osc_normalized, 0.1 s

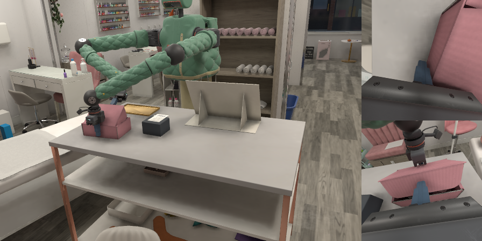R 822 -45 132, 85 19 -50, 22 -98 0, 0. L 980 -11 29, -1 0 -100, -98 -22 1, 0. Base. Camera 2005 1186 671, -79 -50 -36, -52 85 -4

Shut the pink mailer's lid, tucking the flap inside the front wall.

[0.014, 0.005, -0.033, 0.000, 0.000, 0.000, 1.00, 0.004, -0.001, -0.008, 0.004, -0.007, 0.002, 1.00, 0.000, 0.000, 0.000]
